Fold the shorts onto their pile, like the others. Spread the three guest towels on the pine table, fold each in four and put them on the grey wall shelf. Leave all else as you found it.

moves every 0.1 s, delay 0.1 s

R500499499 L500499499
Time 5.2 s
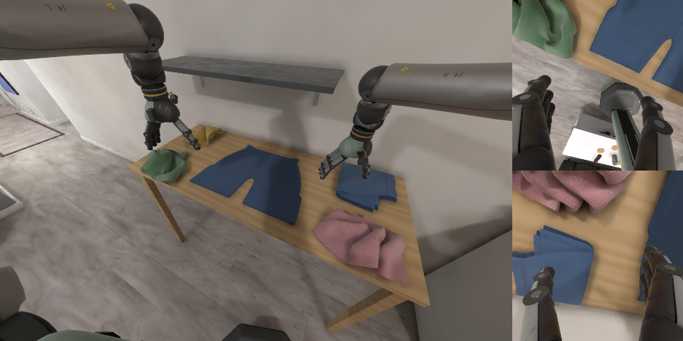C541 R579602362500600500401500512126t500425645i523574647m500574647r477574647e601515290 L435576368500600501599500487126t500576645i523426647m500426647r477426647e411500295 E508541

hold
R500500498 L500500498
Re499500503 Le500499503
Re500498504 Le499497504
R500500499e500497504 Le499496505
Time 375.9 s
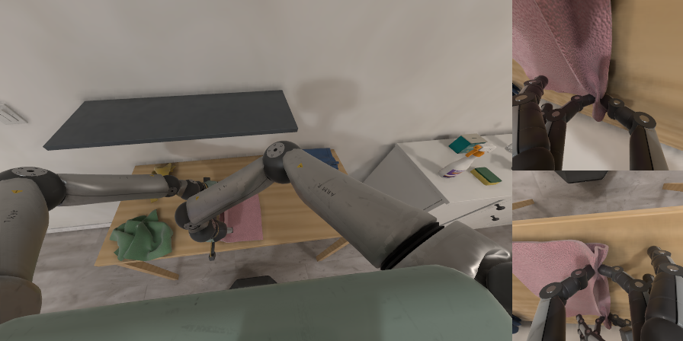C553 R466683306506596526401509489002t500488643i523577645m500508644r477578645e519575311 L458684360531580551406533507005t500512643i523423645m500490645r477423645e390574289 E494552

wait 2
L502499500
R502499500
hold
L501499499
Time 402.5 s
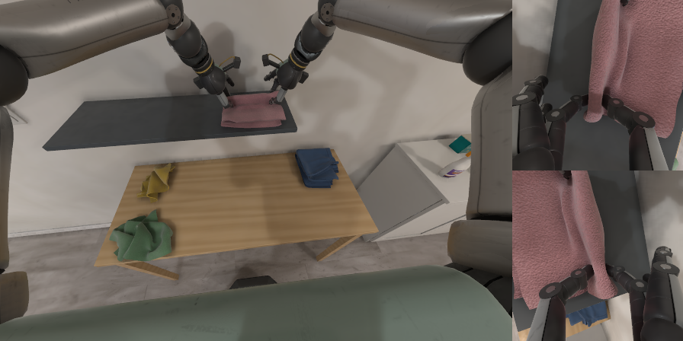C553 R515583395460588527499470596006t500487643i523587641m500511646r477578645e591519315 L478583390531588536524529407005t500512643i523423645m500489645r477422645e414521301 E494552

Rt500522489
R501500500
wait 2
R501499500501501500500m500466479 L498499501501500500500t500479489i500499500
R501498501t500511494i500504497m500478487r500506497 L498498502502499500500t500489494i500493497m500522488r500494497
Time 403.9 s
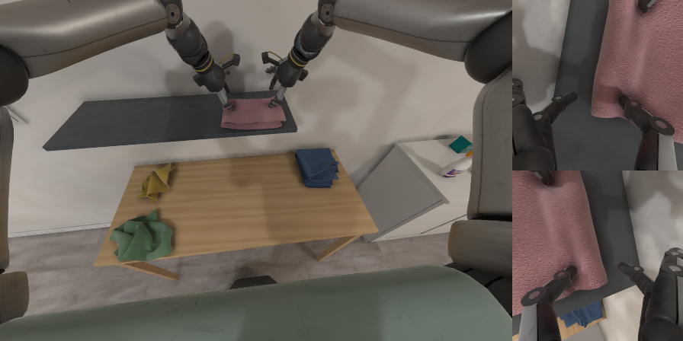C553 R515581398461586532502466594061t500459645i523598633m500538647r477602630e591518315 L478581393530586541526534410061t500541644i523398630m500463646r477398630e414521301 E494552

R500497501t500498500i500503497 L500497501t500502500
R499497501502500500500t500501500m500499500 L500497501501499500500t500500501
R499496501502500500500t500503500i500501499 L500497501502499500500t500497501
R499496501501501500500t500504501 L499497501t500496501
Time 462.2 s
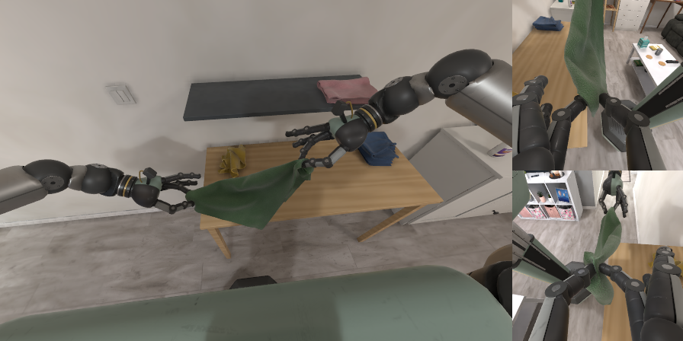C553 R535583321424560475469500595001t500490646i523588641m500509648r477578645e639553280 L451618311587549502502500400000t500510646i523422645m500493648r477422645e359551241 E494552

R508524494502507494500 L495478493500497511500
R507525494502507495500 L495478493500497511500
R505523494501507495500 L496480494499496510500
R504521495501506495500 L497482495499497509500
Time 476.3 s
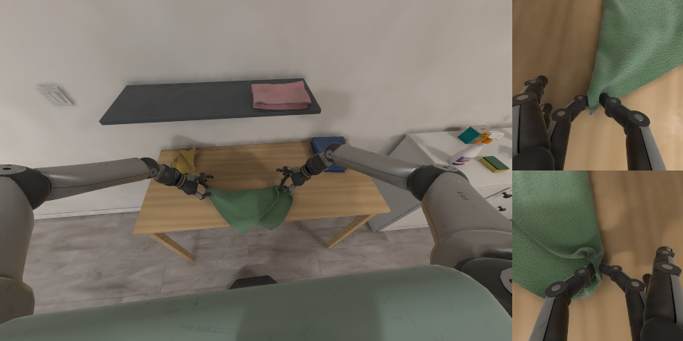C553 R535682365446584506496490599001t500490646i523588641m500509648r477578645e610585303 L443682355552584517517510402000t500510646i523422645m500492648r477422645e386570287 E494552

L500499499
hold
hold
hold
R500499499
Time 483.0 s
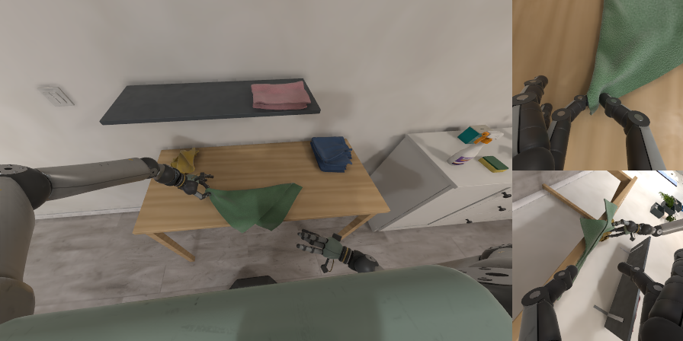C553 R552681305416516552457421455059t500461645i523602629m500538646r477602629e633596261 L443682356551584517517510402000t500510646i523422645m500492648r477422645e386570288 E494552

R482523498508496499500
R486518498506497499500
R490512499505499500500
R495507499
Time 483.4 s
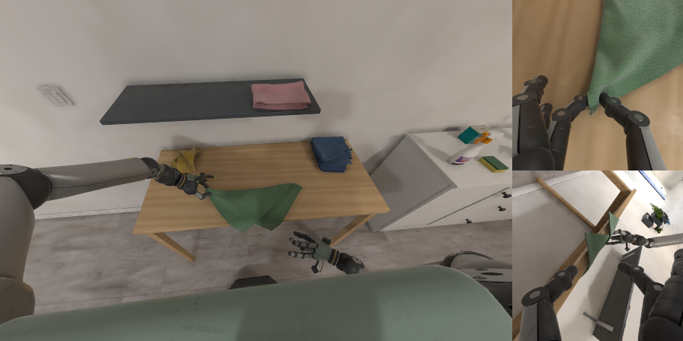C553 R544692305413509549460429442059t500461645i523602629m500538646r477602629e624609260 L443682356551584517517510402000t500510646i523422645m500492648r477422645e386570287 E494552

hold
R500499500500500499500
R500499499
hold
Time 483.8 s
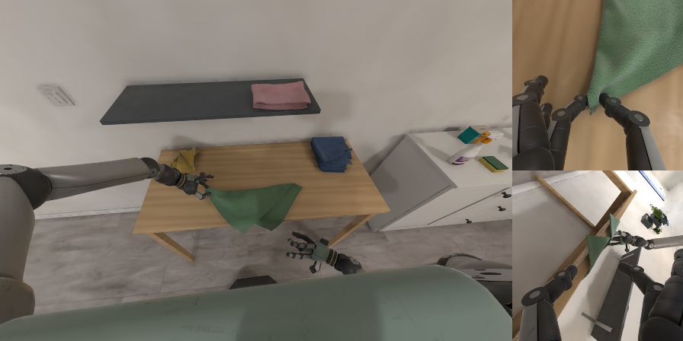C553 R543693305413509549460430441059t500461645i523602629m500538646r477602629e621612260 L443682356551584517517510402000t500510646i523422645m500492648r477422645e386570288 E494552

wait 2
R497500501
R494500503
R490500505
R488501506
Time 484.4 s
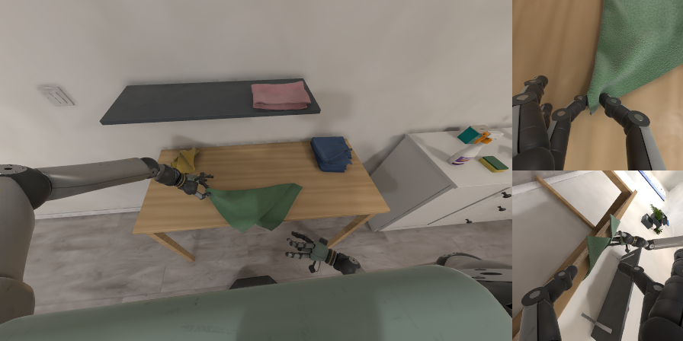C553 R542693305413509549460430441059t500461645i523602629m500538646r477602629e621612260 L443682356551584517517510402000t500510646i523422645m500492648r477422645e386570288 E494552

R485502507
R483502507
R481501508
R482501509
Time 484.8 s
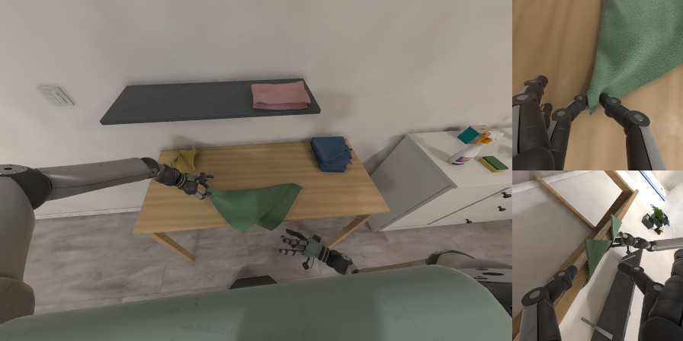C553 R535694308413509549460430441059t500461645i523602629m500538646r477602629e618614262 L443682356551584517517510402000t500510646i523422645m500492648r477422645e386570288 E494552

R482502509
R483502508
R483501508e489505510
R486501507
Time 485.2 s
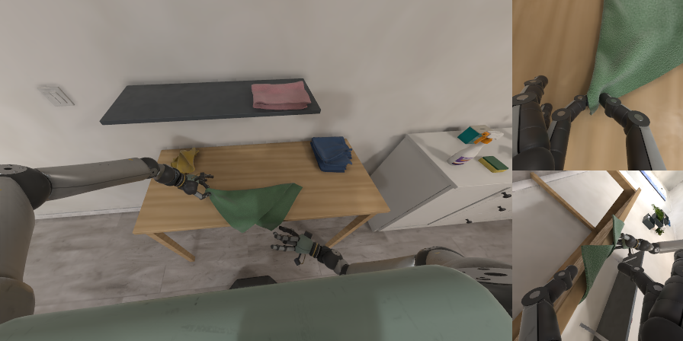C553 R527695312413509549460430441059t500461645i523602629m500538646r477602629e614616265 L443682356551584517517510402000t500510646i523422645m500492648r477422645e386570287 E494552

R490501504
R493500503
hold
R499499500
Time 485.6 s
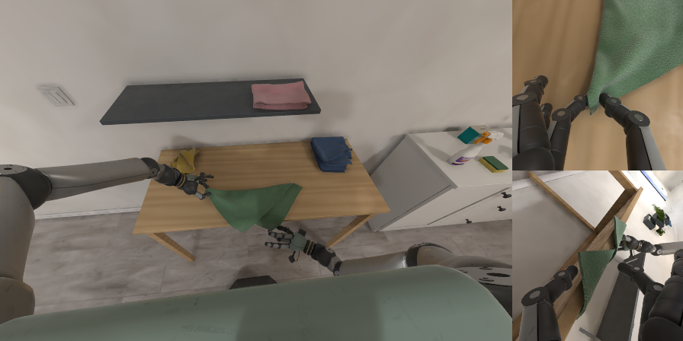C553 R522696315413509549460430441059t500461645i523602629m500538646r477602629e611618267 L443682356551584517517510402000t500510646i523422645m500492648r477422645e386570287 E494552

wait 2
Rt500503500m500497500
Rt500505500m500495500
hold
Rt500505500m500495500
Rt500505500m500495500
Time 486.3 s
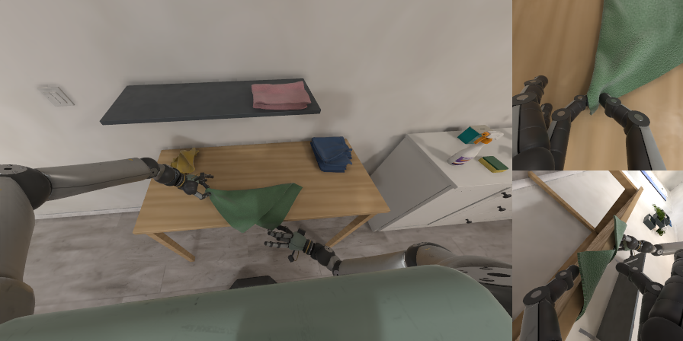C553 R522695315413509549460430441051t500465645i523602629m500534646r477602629e611618267 L443682356551584517517510402000t500510646i523422645m500492648r477422645e386570287 E494552

Rt500505500m500495500
Rt500505500m500495500
Rt500505500m500495500
Rt500505500m500495500
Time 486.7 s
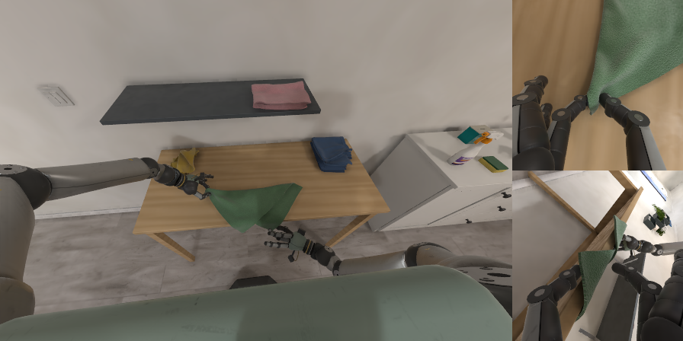C553 R522695315413509549460430441041t500470645i523602629m500528647r477602629e611618267 L443682356551584517517510402000t500510646i523422645m500492648r477422645e386570287 E494552

Rt500505500m500495500
Rt500505500m500495500
Rt500505500m500495500
Rt500505500m500495500
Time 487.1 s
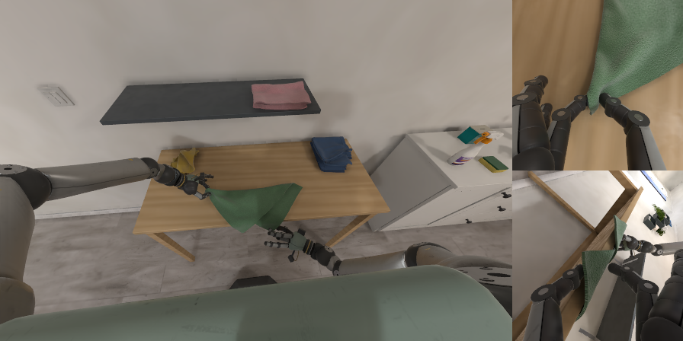C553 R522695315413509549460430441030t500475645i523602629m500522646r477602629e611618267 L443682356551584517517510402000t500510646i523422645m500492648r477422645e386570287 E494552

Rt500505500m500495500
Rt500505500m500495500
Rt500505500m500495500
Rt500505500m500495500
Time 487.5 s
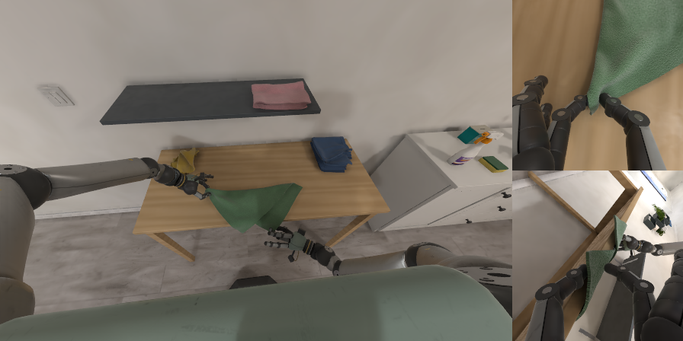C553 R522695315413509549460430441019t500480645i523602629m500517647r477602629e611618267 L443682356551584517517510402000t500510646i523422645m500492648r477422645e386570287 E494552

Rt500505500m500495500
Rt500505500m500495500
Rt500505500m500495500
Rt500505500m500495500
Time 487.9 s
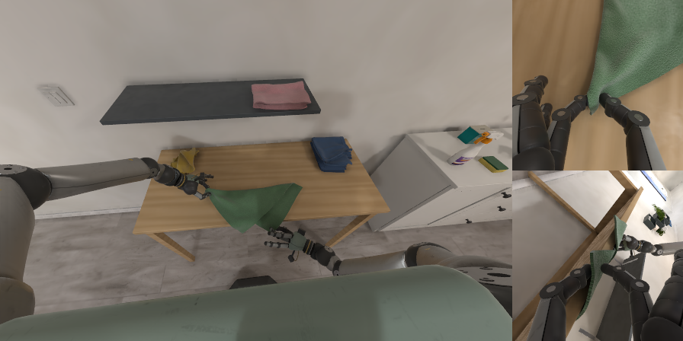C553 R522695315413509549460430441009t500485645i523602629m500512647r477602629e611618267 L443682356551584517517510402000t500510646i523422645m500492648r477422645e386570287 E494552

Rt500505500m500495500
Rt500505500m500495500
Rt500506500m500494500
Rt500507499m500493499
Rt500508497i500500501m500489495
Rt500518491i500496503m500473486r500495504
Rt500527484i500494505m500461474r500494505
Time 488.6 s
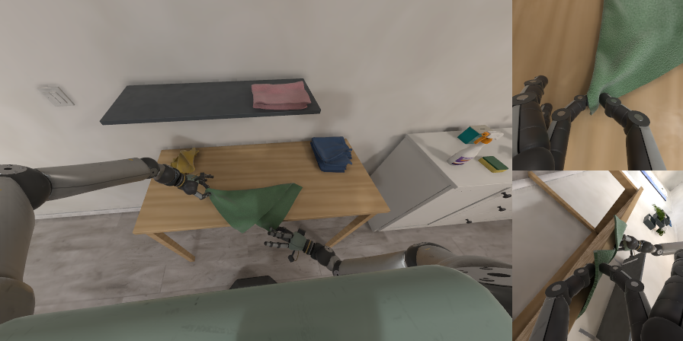C553 R522695315413509549460430441002t500489647i523602629m500509649r477602629e611618267 L443682356551584517517510402000t500510646i523422645m500492648r477422645e386570287 E494552

Rt500529483i500491507m500458471r500494505
Ri500494505r500494505
Ri500497502m500459471r500494505
Ri500499501r500493505
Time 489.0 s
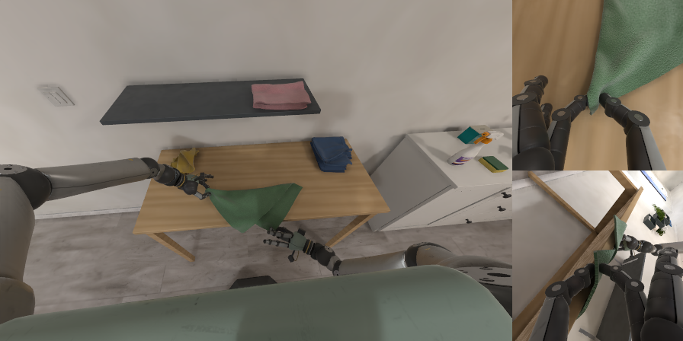C553 R522695315413509549460430441001t500490646i523592638m500508648r477597634e611618267 L443682356551584517517510402000t500510646i523422645m500492648r477422645e386570287 E494552

Ri500499501r500493504
Ri500497502r500495503
Ri500498501r500494504
Rr500493504
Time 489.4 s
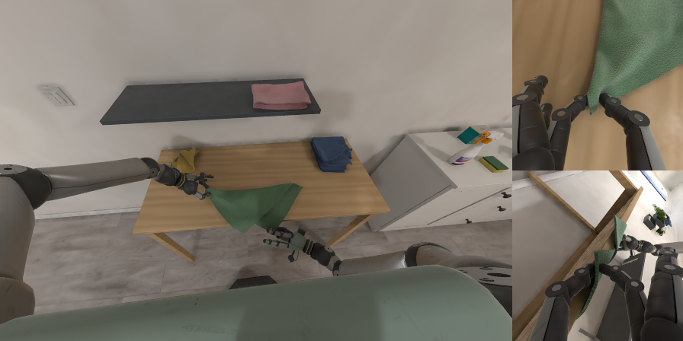C553 R522695315413509549460430441001t500490646i523590640m500508648r477588640e611618267 L443682356551584517517510402000t500510646i523422645m500492648r477422645e386570287 E494552

Rr500495503
Rr500498501
Rr500498501
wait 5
Rr500499500
hold
Rr500499500
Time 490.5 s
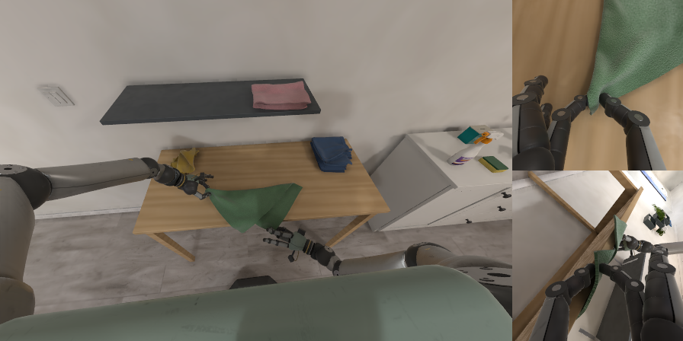C553 R522695315413509549460430441001t500490646i523584643m500508648r477580644e611618267 L443682356551584517517510402000t500510646i523422645m500492648r477422645e386570287 E494552

Rr500498501
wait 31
R500494498498500500500 L501497499
R501488498496501500500 L502495499
R502482497495502500500 L503493498
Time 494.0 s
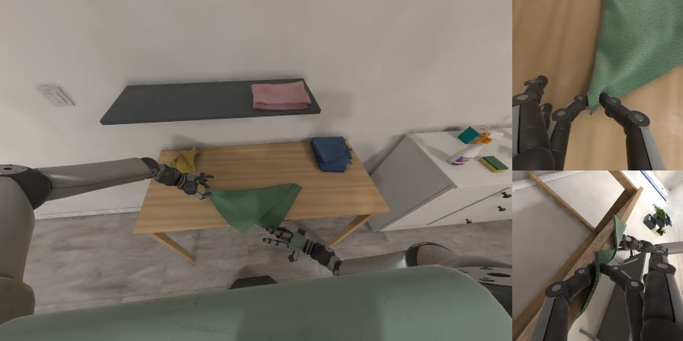C553 R522695315413509549460429442000t500490646i523584643m500508648r477578645e612617268 L443681356551584517517510402000t500510646i523422645m500492648r477422645e386570287 E494552

R502477496493503501500 L504491497500501499500
R502472497491503501500 L504488497
R503470498489503501500 L503485497499500499500
R503470500488504501500 L501484496499500499500
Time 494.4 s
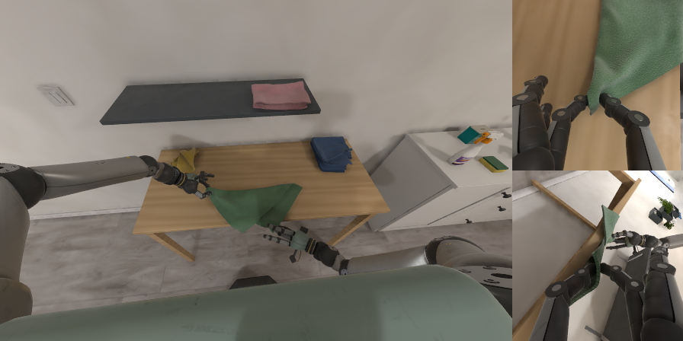C553 R523685314415514551458423452000t500490646i523584643m500508648r477578645e621608269 L445678355552584517516510402000t500510646i523422645m500492648r477422645e385568287 E494552

R503473501487505501500 L500484495499501499500e496489498
R503474503486505501500 L499483494499501499500e496488499
R504475504486505501500 L499482494499501499500
R504476505486505500500e514474503 L499481493499501499500
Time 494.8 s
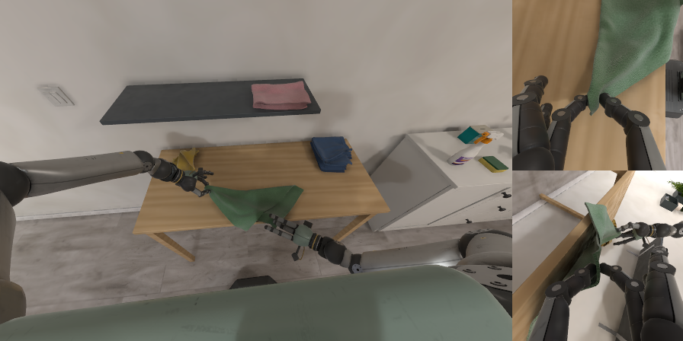C553 R524675315418523553456416469000t500490646i523584643m500508648r477578645e630596269 L445672354553583515516508402000t500510646i523422645m500492648r477422645e382563285 E494552

R503476506486504501500 L499480493
R503477507486505501500 L499480493500500498500
R504478507486505500500 L499481492499501498500
R504477507486505501500 L500481493
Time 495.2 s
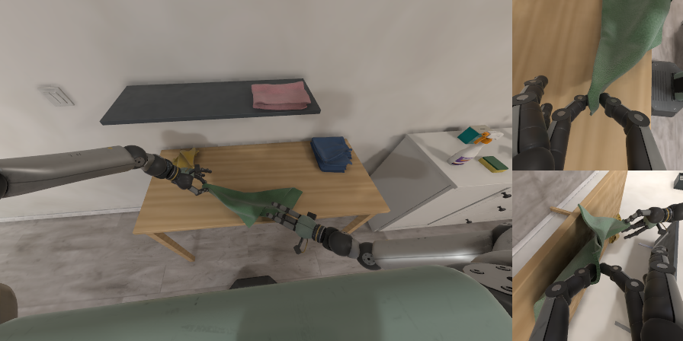C553 R526664318423536553455411494000t500490646i523584643m500508648r477578645e636586269 L445663351555582514515507401000t500510646i523422645m500492648r477422645e378559282 E494552

R504478507486505501500 L499481493
R504479507486505501500 L500481493499500499500
R504478507486505501500 L500481492
R504478508486505500500 L500480493500501498500e495489494
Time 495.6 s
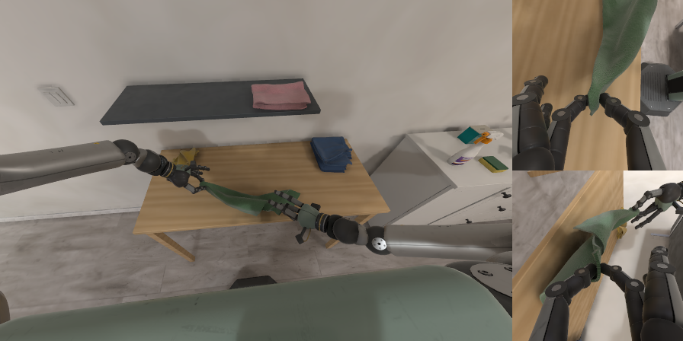C553 R528656321426545550456411514000t500490646i523584643m500508648r477578645e640576268 L444655348556582513514506401000t500510646i523422645m500492648r477422645e375555278 E494552

R504480508486505500500 L499480492
R504480508486505501500 L500481492499501499500
R504479509486505501500 L500481492
R505480510486505500500 L500481492499500499500
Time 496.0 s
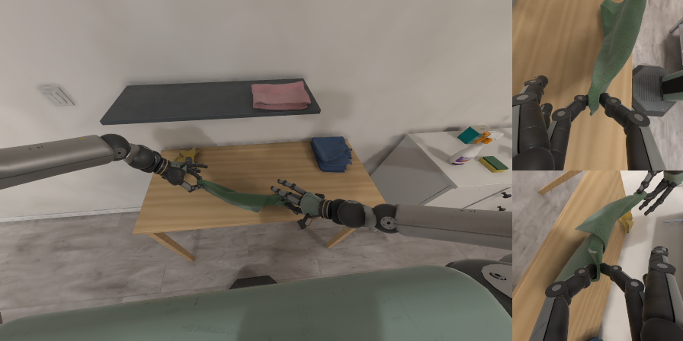C553 R530646325430556544459418539000t500490646i523584643m500508648r477578645e643568267 L445646345558581512514505401000t500510646i523422645m500492648r477422645e373551275 E494552

R505481510486505500500 L500480492500500498500
R504480509486505501500 L500480492500501498500
R504480509486505501500 L501480491
R504480509486505501500 L501480492499501499500
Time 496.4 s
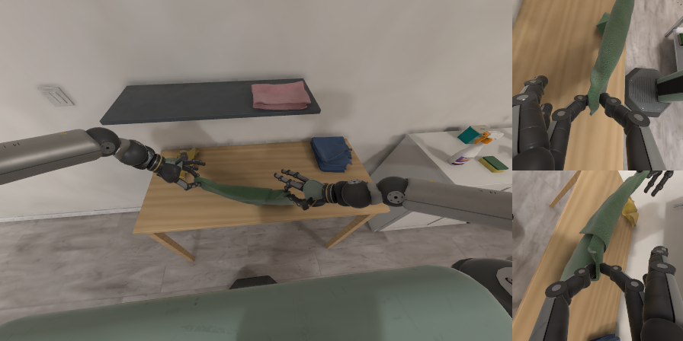C553 R532639329433564538462427556000t500490646i523584643m500508648r477578645e643563269 L445639342560580511514504401000t500510646i523422645m500492648r477422645e370548270 E494552

R504480509485505501500 L500481493
R503480508485505500500 L500480493e497491494
R503480508486505500500 L500480493499500499500e497491494
R503479507486505500500e494493515 L501480493e499492495
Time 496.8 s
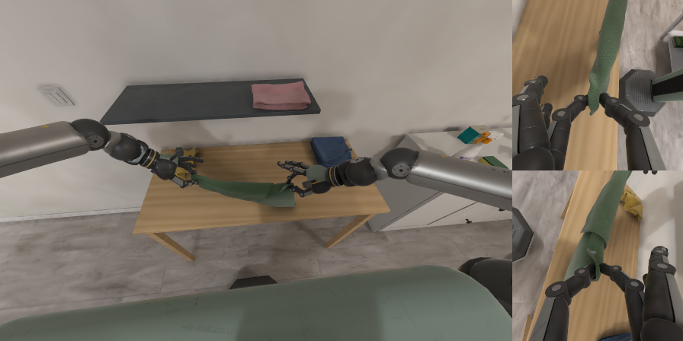C553 R534629334435571526469443576000t500490646i523584643m500508648r477578645e642561273 L445629339560579510513503401000t500510646i523422645m500492648r477422645e368545267 E494552

R503479507486505501500 L501479493499501499500
R502479507486505501500 L500479494
R502480507485505500500 L500480494500501499500
R502479506486505500500 L500480494
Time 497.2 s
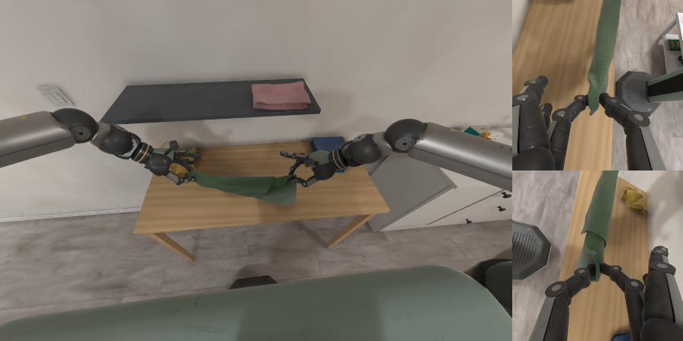C553 R535620337436575516475460588000t500490646i523584643m500508648r477578645e640558278 L445620336562578509512502401000t500510646i523422645m500492648r477422645e367542264 E494552

R502479506486505500500 L500479494499500499500
R503479505486505500500 L501479494499501498500
R502479505486505501500 L501479494
R502481505487504501500 L500481495
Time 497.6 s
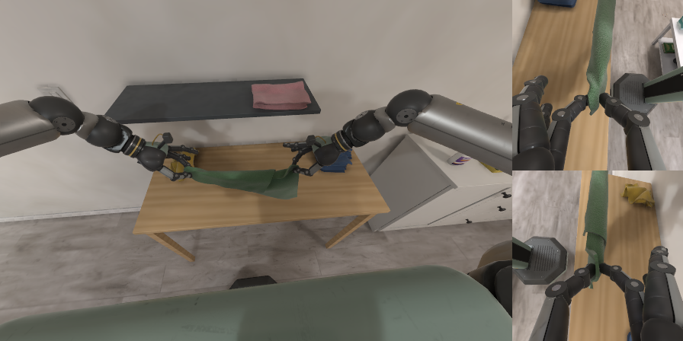C553 R536611340437577504483481597000t500490646i523584643m500508648r477578645e636555285 L446611334563577508511501401000t500510646i523422645m500492648r477422645e366540260 E494552

R501483504489504500500 L500484496499500499500
R501487503492503500500 L500488497
R501492501494502500500 L500491497
R500495500
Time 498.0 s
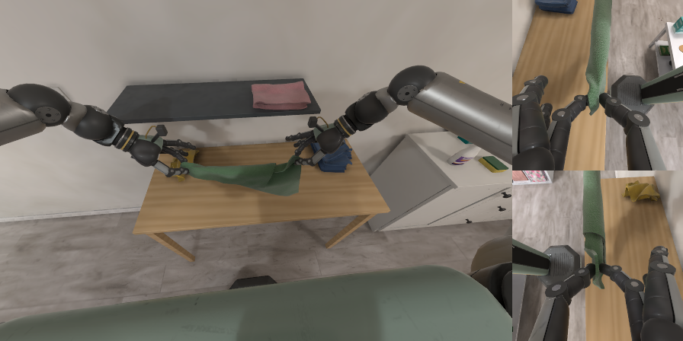C553 R536605342436577496488496599000t500490646i523584643m500508648r477578645e633554289 L446605333564576507511500401000t500510646i523422645m500492648r477422645e365538258 E494552

hold
L500499499
hold
hold
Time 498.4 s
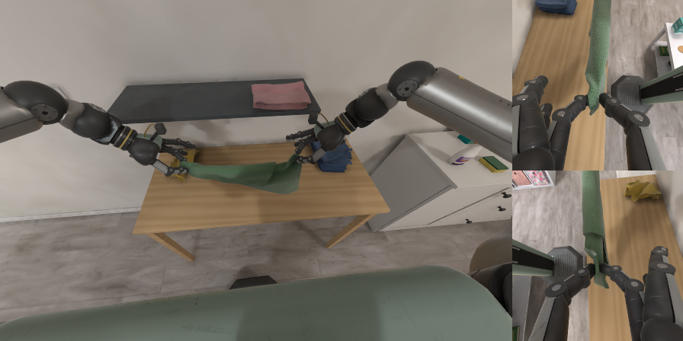C553 R537603342436577493489500599000t500490646i523584643m500508648r477578645e633553290 L446604332564576507511500401000t500510646i523422645m500492648r477422645e365538258 E494552

hold
L500499498
hold
hold
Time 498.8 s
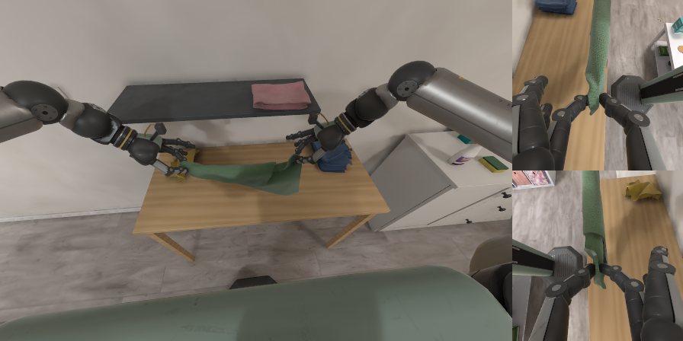C553 R537603342436577493489500599000t500490646i523584643m500508648r477578645e633553290 L446604332564576507511500401000t500510646i523422645m500492648r477422645e365538258 E494552

hold
L500499499
hold
hold
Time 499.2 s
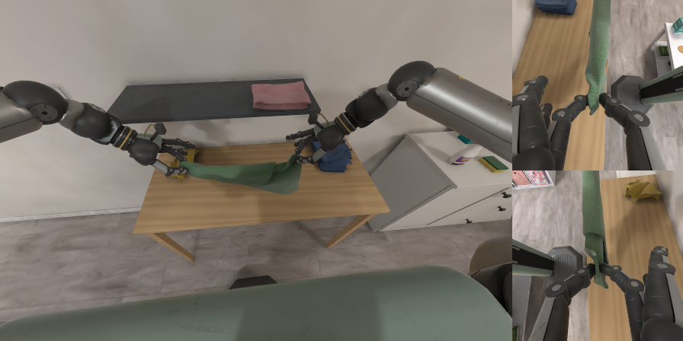C553 R537603342436577493489500599000t500490646i523584643m500508648r477578645e633553290 L446603332564576507511500401000t500510646i523422645m500492648r477422645e365538258 E494552

hold
hold
hold
hold
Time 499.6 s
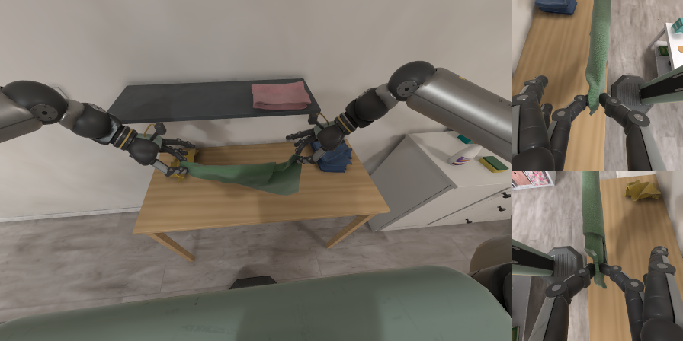C553 R537603342436577493489500599000t500490646i523584643m500508648r477578645e633553290 L446603332564576507511500401000t500510646i523422645m500493648r477422645e365538258 E494552

hold
hold
hold
hold
hold
